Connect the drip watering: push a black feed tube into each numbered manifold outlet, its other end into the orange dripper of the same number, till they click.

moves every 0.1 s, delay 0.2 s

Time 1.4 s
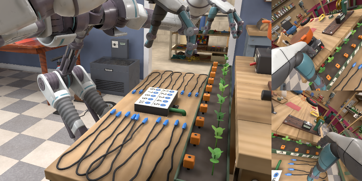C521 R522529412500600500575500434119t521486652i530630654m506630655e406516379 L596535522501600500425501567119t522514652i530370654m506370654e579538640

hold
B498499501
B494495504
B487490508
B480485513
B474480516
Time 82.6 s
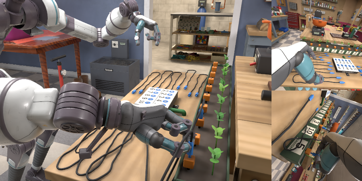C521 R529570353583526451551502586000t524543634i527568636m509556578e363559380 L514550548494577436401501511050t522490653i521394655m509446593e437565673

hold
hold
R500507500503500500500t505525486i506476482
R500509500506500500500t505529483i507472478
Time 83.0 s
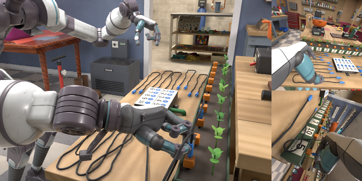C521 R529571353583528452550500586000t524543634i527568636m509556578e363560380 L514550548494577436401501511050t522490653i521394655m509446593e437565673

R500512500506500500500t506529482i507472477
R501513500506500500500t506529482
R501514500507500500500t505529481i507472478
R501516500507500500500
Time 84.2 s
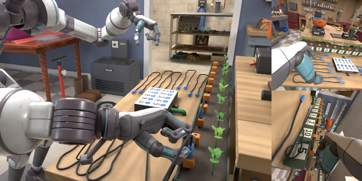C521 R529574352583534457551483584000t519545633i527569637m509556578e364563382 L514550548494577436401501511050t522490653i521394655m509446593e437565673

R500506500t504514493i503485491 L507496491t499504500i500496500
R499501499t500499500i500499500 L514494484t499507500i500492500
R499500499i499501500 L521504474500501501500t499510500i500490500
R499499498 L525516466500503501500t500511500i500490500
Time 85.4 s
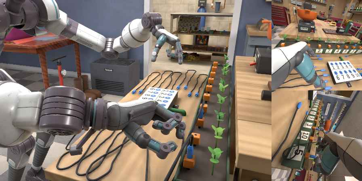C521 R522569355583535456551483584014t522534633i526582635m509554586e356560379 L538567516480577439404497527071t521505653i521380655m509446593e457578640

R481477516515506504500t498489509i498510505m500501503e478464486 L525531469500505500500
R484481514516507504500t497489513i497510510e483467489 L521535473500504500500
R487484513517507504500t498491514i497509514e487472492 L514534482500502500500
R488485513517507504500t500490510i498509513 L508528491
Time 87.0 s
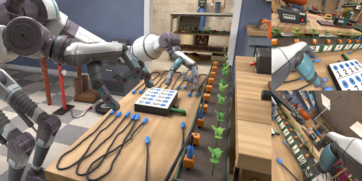C521 R495551379553583482584450519050t522510654i521606654m509555593e333536369 L551588498472576442408495538071t521505653i521380655m509446593e464584617

R487501512516507504500
R487501513516508505500e491494499
R487501513516508505500e492494499
R487500513516507504500
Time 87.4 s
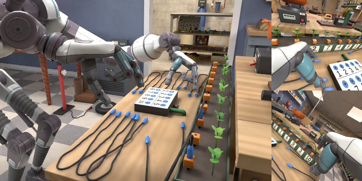C521 R490552385547588497588453497050t522510654i521606654m509555593e330536369 L551589498472576442408495538071t521505653i521380655m509446593e464584617

R487502513516507504500
R487500512516507504500
R486500513516507505500
R485501514516508505500
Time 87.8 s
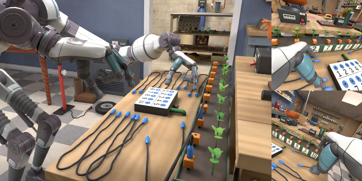C521 R484552391542590514589461477050t522510654i521606654m509555593e326534369 L551589498472576442408495538071t521505653i521380655m509446593e464584617

R485501515516508505500
R485501516516507504500
R484500516516507504500
R482501517516507505500
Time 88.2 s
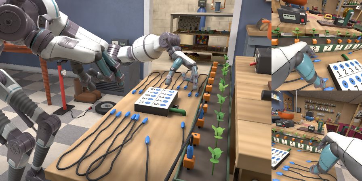C521 R477552398539587530587475458050t522510654i521606654m509555593e322533369 L551589498472576442408495538071t521505653i521380655m509446593e464584617

R480501520516507505500
R478501521515507504500
R479500521511505503500
R481500519506502502500
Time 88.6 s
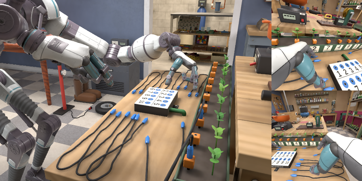C521 R469552407538580546583492445050t522510654i521606654m509555593e316531369 L551589498472576442408495538071t521505653i521380655m509446593e464584617

R489500511503501501500
hold
R500501500
hold
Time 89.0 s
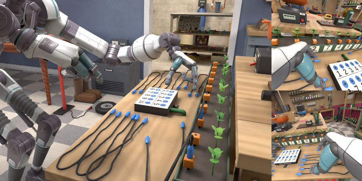C521 R463552413539577551581499441050t522510654i521606654m509555593e310528370 L551588498472576442408495538071t521505653i521380655m509446593e464584617

L500498500
L500491500
L500486499
L500496498500501499500
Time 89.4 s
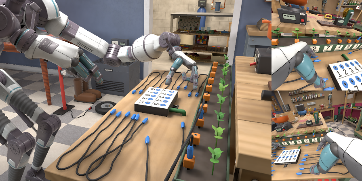C521 R463552413538577551581499441050t522510654i521606654m509555593e309528370 L551588498472576442408495538071t521505653i521380655m509446593e464584617

L500510498
L500512499
hold
hold
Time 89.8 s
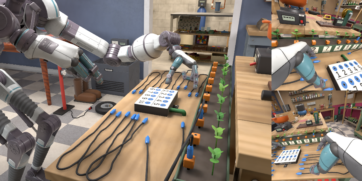C521 R463552413538577551581499441050t522510654i521606654m509555593e310528370 L551588498472577442408496539071t521505653i521380655m509446593e464583617

hold
L497505492
L494510485
L494513486e498504495
L497511494500499500500
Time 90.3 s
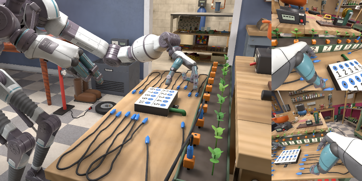C521 R463552413538577551581499441050t522510654i521606654m509555593e310528370 L551589497472577442408496539071t521505653i521380655m509446593e464584616

L499510499
L500509500
L500506500
hold
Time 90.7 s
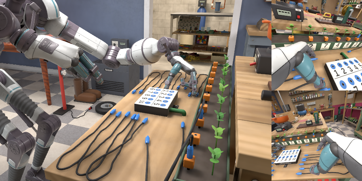C521 R463552413538577551581499441050t522510654i521606654m509555593e310528370 L549594493472577442408496539071t521505653i521380655m509446593e463586615

L500504500
Li499500499
hold
L500501499
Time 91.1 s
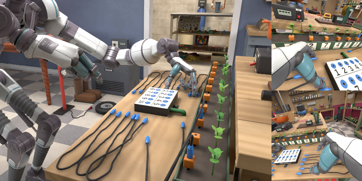C521 R462552413538577551581499441050t522510654i521606654m509555593e310528370 L549594493473576441408497538071t521505653i522380655m509446593e462587615

L500499500
L498499502501502501500i499500500
L495499505501504501500
L492499509500506501500
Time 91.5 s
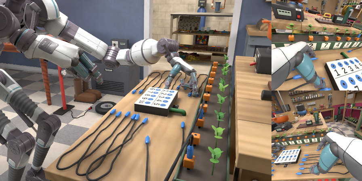C521 R463552413538577551581499441050t522510654i521606654m509555593e310528370 L549594493473576442408496538071t521505653i521380654m509446593e463587615

L491500511500508500500
L494500512500510500500
L498500512500510501500
L503500511500508501500
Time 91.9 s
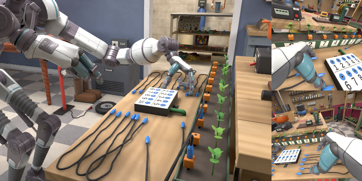C521 R463552413538577551581499441050t522510654i521606654m509555593e310528370 L546594496468577445411496546072t521505653i521380654m509446593e462586617

L506500509500506500500
L505500505i500500501
hold
hold
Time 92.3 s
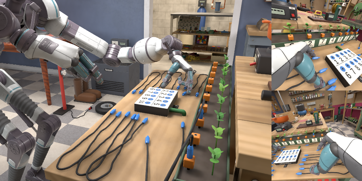C521 R463552413538577551581499441050t522510654i521606654m509555593e309528370 L546594501461577449418496556072t521505653i521379654m509446593e464584618

hold
hold
hold
L503486499t500497500
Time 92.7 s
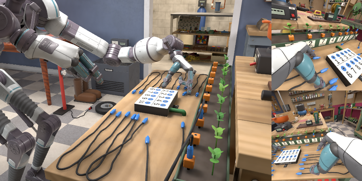C521 R463552413538577551581499441050t522510654i521606654m509555593e310528370 L547594501461577449418496557072t521505653i521379655m509446593e464584618

L506474497501500502500t500494500i500504500
L508476495504500507500t500491500i500508500
L509488495508500511500t500490500i500509499
L511497495507499510500t500495500i500509499
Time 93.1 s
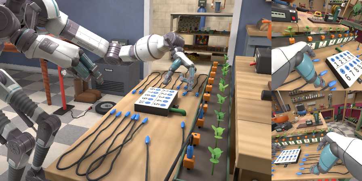C521 R463552413538577551581499441050t522510654i521606654m509555593e310528370 L548588501460576449418495557068t521502653i521381655m509446593e466581616

L511501495505499507500t500496500i500502500
L506503497t500497500i500503500
Lt500495500i501506500m500500499
L500500500t499500500i500501500m500499500
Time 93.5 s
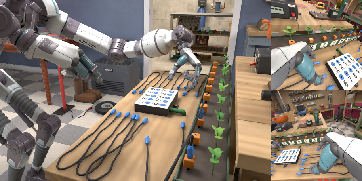C521 R463552413538577551581499441050t522510654i521606654m509555593e310528370 L551586499450574456419478555054t521493653i521392655m509446593e473574608

Lt500498500i500502500
Lt500501500i500499500
hold
L498504500
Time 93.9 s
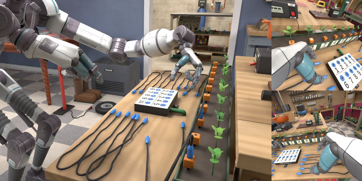C521 R463552413538577551581499441050t522510654i521606654m509555593e310528370 L552586499449574456420477555050t521490653i521394655m509445593e473573607

L495511500
L495515500
L498513501
L499509501
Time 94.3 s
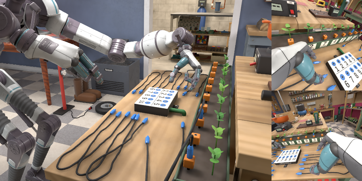C521 R463552413538577551581499441050t522510654i521606654m509555593e310528370 L551589499450575457420477555050t521491653i522394655m509445593e472574607

L497504502501502500500
L496501504501504500500
L495501505500505500500
L496501504500504500500
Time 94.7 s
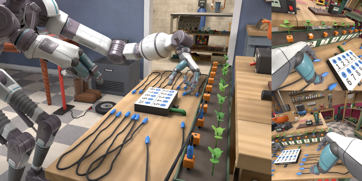C521 R463552413538577551581499441050t522510654i521606654m509555593e310528370 L550592499449575458421477556051t521491653i522394655m509445593e471576608

L498501502i499500500
hold
hold
L506493498t500497499i499504498e506491496
L511486495500500500500t500494495i500507492
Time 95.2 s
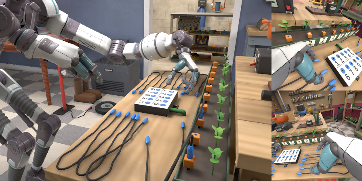C521 R463552413538577551581499441050t522510654i521606654m509555593e310528370 L548592501448575460423478560051t521491653i522393655m509445593e471576609

L512489494496503496500t502491488i502509487
L509500495493506492500t503490482i503509484
L507506496491508490500t502492486i503508489
L507506497491507490500t501493492i502509495
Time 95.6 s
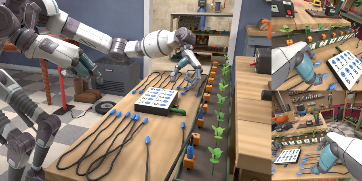C521 R463552413538577551581499441050t522510654i521606654m509555593e310528370 L552588499448575459424481562039t522483648i522402646m509445593e473573606

L506509497493505493500i501505499
L505512497496503496500t499495499i500503499
L504509498t500496500
Lt500499499i501506499m500500499
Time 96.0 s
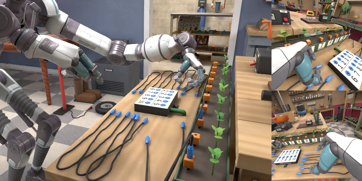C521 R463552413538577551581499441050t522510654i521606654m509555593e310528370 L555591498454577455429498570024t525473633i525413636m509445593e472577604

L500500500t500501500i500501500m500501500
Lt500498500i500501500
Lt500497500i500502500
Lt501492498i501508498m500500497
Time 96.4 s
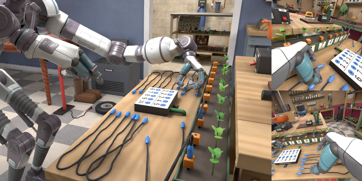C521 R463552413538577551581499441050t522510654i521606654m509555593e310528370 L556593497454577455430500571019t524471633i526417635m509445592e471578603

L497502496t500498500i500500501m500499500
L491506490500501499500
L489510488m500500502
L493511492
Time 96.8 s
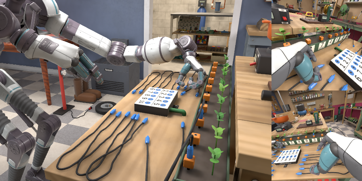C521 R463552413538577551581499441050t522510654i521606654m509555593e310528370 L556594496455577455430500571012t525465632i526421634m509446591e471578603

L498511498499500500500
L500510500
L500508500
L500504500
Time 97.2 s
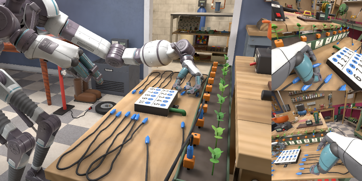C521 R463552413538577551581499441050t522510654i521606654m509555593e310528370 L552598493455577455430501572015t524467633i526417636m509446593e469581602

hold
hold
hold
L500501500500495500500t499497501i500504500
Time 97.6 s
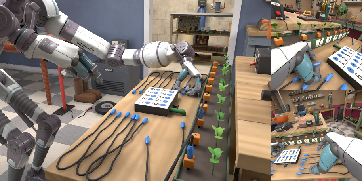C521 R462552413538577551581499441050t522510654i521606654m509555593e310528370 L553599493455577455430502572015t525467633i526417636m509446593e469582602

L501501501500490500500t499495501i500505500
L501500502500488500500t499496500i501505500
L500500502500489500500t499497500i501505500
L500502501i501505500
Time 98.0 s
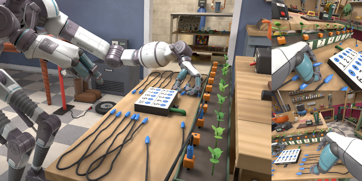C521 R463552413538577551581499441050t522510654i521606654m509555593e310528370 L553599493459577451424501565010t525464634i526421636m509446593e468583604

L500503500500498500500t500498500i501505500
Lt499498500i500505500
Lt499497500i500505500
Lt499496500i500505500
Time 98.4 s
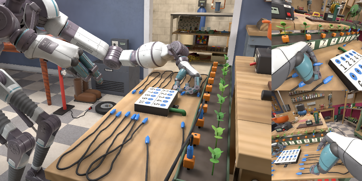C521 R462552413538577551581499441050t522510654i521606654m509555593e309528370 L553599494463577448419501559004t525461633i527427636m509446593e466585607

Lt499496500i501505500
Lt499499499i500502498
Lt500495497i501505496m500500497
L501500500t500491495i502509494m500501496
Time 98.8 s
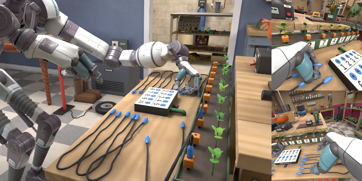C521 R462552413538577551581499441050t522510654i521606654m509555593e310528370 L553599494463577448419501559000t525459634i527431636m509446593e466585607

L501497500t500490496i502509495m500501496e502497503
L500493500t500491497i501509496m500500496e502496503
L500491500t500494499i500505498m500500496e502496502
L500489500t501495499m500500496
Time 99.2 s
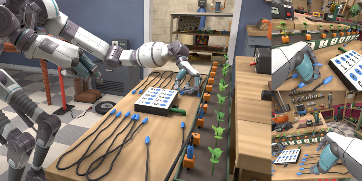C521 R463552413538577551581499441050t522510654i521606654m509555593e310528370 L553599493463577448419501559000t524458632i528432635m509447589e466584608

L500490500m500500496
L500489500m500500496
L500490500m500500496
L500493500
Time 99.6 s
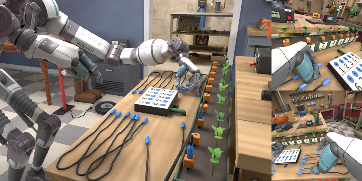C521 R463552413538577551581499441050t522510654i521606654m509555593e310528370 L553594493463577448419501559000t524458633i527432636m509446583e467583608

L500497500m500499498
hold
hold
L504490502501501497500t501494497i501505497m500499499
L507480506502503492500
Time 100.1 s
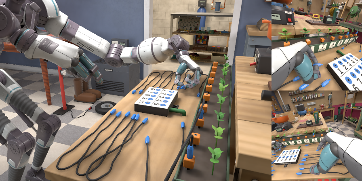C521 R463552413538577551581499441050t522510654i521606654m509555593e310528370 L553592494463577448419501559000t524458633i527432636m509445580e468582608

L511476510504505488500t501493497i501506497
L514480513506507486500t501494497
L516483513506507485500
L514487512506507484500
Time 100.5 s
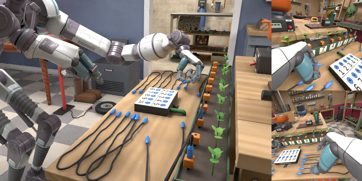C521 R463552413538577551581499441050t522510654i521606654m509555593e310528370 L556586496469582452422507562000t524458633i527432635m509444579e470578609

L512489511506508484500
L512489511506508484500
L512489510506507484500
L511490510506507484500
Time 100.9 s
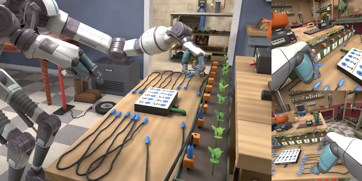C521 R463552413538577551581499441050t522510654i521606654m509555593e310528370 L563580502485591462433518572000t525458633i527432635m509444579e473572611

L509491509506507484500
L509491509506507485500
L509491509506507485500
L508492509506507484500
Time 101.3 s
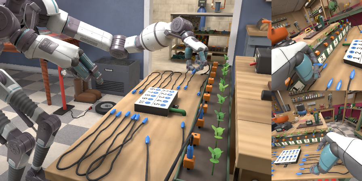C521 R463552413538577551581499441050t522510654i521606654m509555593e310528370 L569576506504596471446526580000t525458633i527432635m509444579e474569613

L507493508506507484500
L507493508506507484500
L508492509505507484500e499494511
L507492509505507485500
